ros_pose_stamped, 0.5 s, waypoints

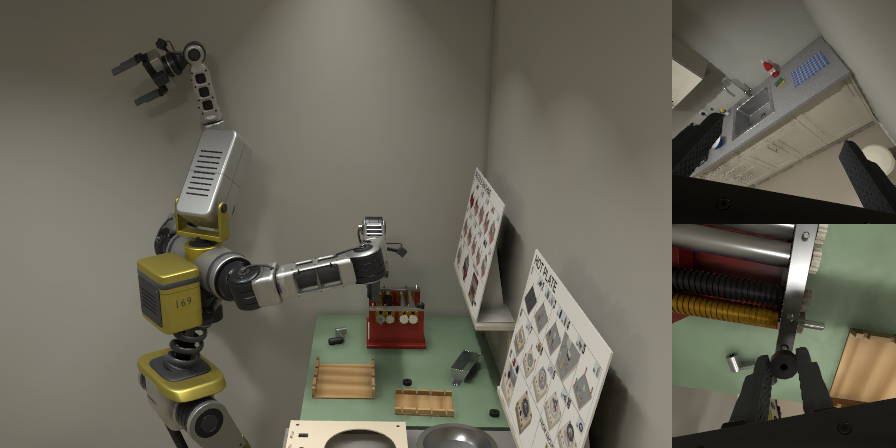R 469 -203 1023, 0 1 -100, -30 -96 -1, 24. L -21 277 1624, -78 47 -42, 59 31 -75, 110. Base. Camera -745 -1627 1806, 58 76 -29, 79 -61 -1
right_pose: {position: {x: 0.4692, y: -0.2027, z: 1.0232}, orientation: {x: -0.989, y: 0.150, z: 0.002, w: 0.003}}
right_gripper: {position: 0.0236}
left_pose: {position: {x: -0.0213, y: 0.2765, z: 1.6245}, orientation: {x: -0.575, y: -0.615, z: 0.114, w: 0.527}}
left_gripper: {position: 0.1100}
base: {forward: 0.0000, left: 0.0000, turn_left: 0.000}

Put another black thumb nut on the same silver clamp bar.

right_pose: {position: {x: 0.4703, y: -0.2030, z: 1.0185}, orientation: {x: -0.988, y: 0.153, z: 0.002, w: 0.003}}
right_gripper: {position: 0.0000}
left_pose: {position: {x: -0.0213, y: 0.2767, z: 1.6244}, orientation: {x: -0.575, y: -0.615, z: 0.115, w: 0.527}}
base: {forward: 0.0000, left: 0.0001, turn_left: 0.000}
